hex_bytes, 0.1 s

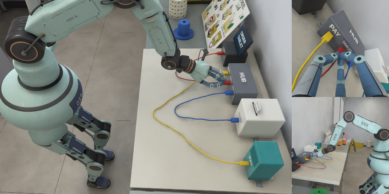R 286 755 691, 87 48 -9, 10 -36 -93, 0, tips 0 -8 147, 6 3 146, -7 5 147. Base. Camera 812, -4 78 63, 100 5 0

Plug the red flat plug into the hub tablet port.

8037FA816800800800CE480075080388484F80677484E805800800800
